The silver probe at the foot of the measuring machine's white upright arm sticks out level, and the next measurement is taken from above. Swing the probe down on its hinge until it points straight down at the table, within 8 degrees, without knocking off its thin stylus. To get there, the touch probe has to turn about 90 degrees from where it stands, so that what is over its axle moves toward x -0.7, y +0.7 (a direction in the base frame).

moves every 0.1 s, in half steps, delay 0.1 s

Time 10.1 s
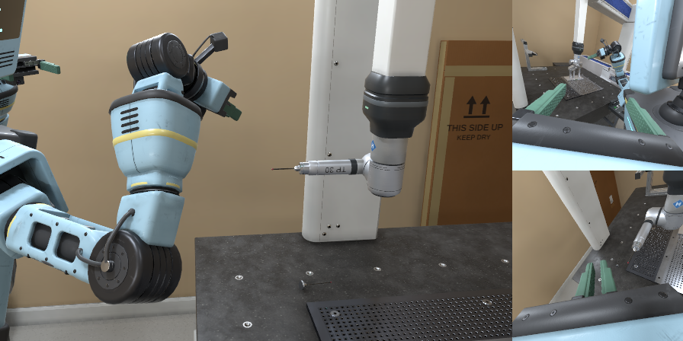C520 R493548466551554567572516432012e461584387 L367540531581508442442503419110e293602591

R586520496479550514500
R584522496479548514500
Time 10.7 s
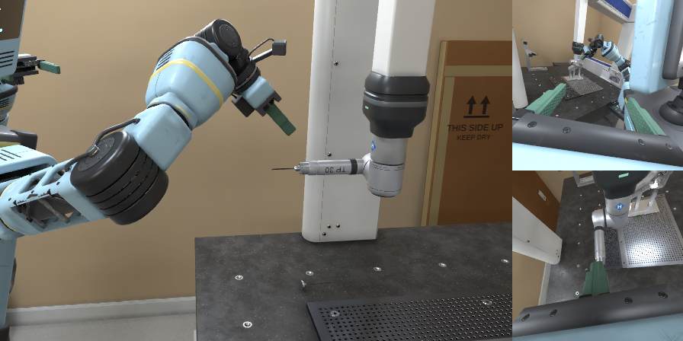C520 R518555465565573521527505404000e457553392 L367540531581508442442503419110e293601591

R518516498494514503500
R506506497498506500500
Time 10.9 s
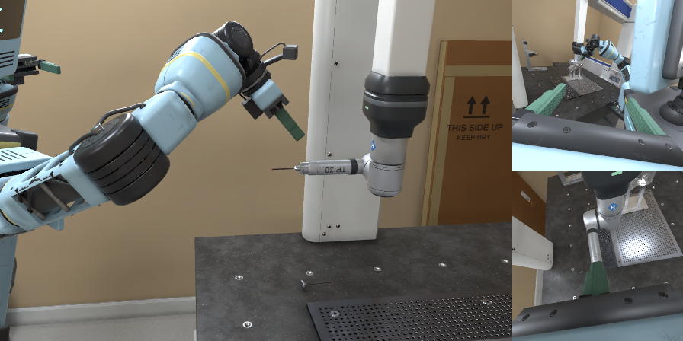C520 R523558465564576509514500401000e457548396 L367540531581508442442503419110e293601591

hold
hold
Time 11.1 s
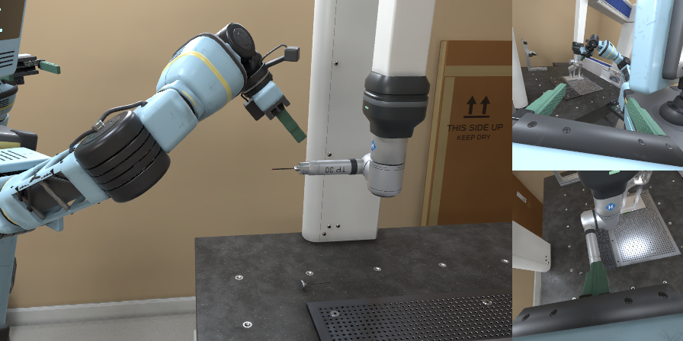C520 R524559464564577508513500401000e457547397 L367540531581508442442503419110e293601591

R502502502
R517508506
R529514513
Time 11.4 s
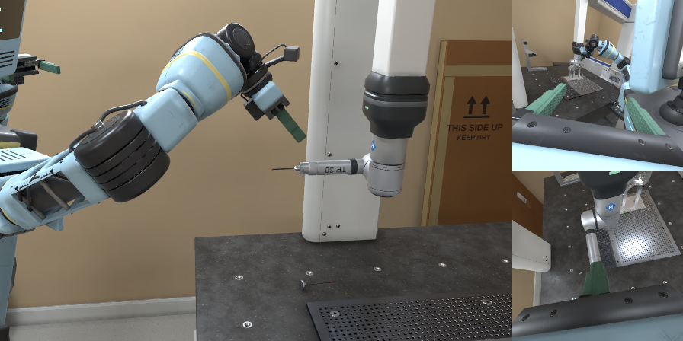C520 R524559465564576508513500401000e457547397 L367540531581508442442503419110e293601591

R536524517500498500500
R536532517
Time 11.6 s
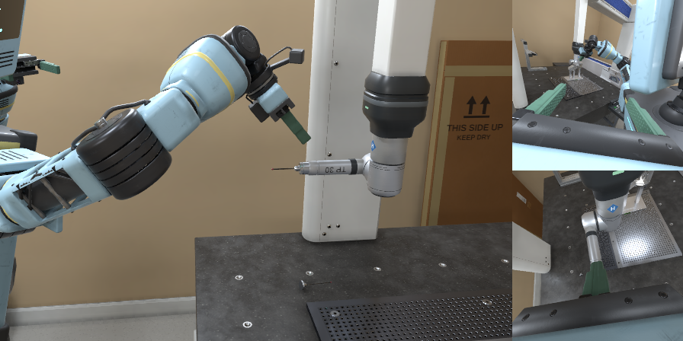C520 R527560466564576508513500401000e457547399 L367540531581508442442503419110e293601591

R525536510
R513536505e510520499
